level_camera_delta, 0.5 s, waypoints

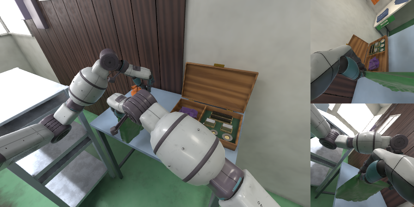R -190 428 483, -17 91 38, -63 -40 67, 0, tips 18 52 153, 30 62 155, 7 65 154. L -73 423 680, 17 95 26, -98 19 -3, 0, tips 21 -50 154, 31 -63 155, 4 -58 153. Base. Camera 1554, -5 61 79, 100 8 0

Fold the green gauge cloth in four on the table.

R530540483500501500500t507535483i498477489m500489495 L530539482500500499500t505464483i497526488m503509495 B500500500
